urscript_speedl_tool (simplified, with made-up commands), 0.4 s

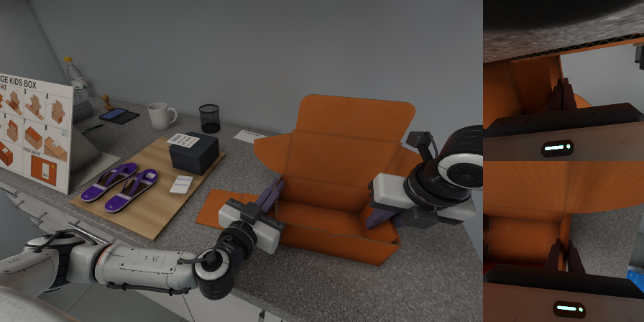R 303 395 277, 8 95 30, 96 1 -29, 17. L 93 373 377, 53 5 85, -85 0 53, 2. Base. Head 25 38. Camera 445, 0 61 79, 100 0 0

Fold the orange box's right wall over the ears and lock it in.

right: speedl(in_tool([0.035, -0.002, 0.035, 0.00, 0.83, 0.01]), a=5)
right: rq_move(238)
left: speedl(in_tool([0.000, 0.000, 0.000, 0.00, 0.00, 0.00]), a=5)
left: rq_move(255)
set_base([0.000, 0.000, 0.000])
set_head([0.00, 0.00])
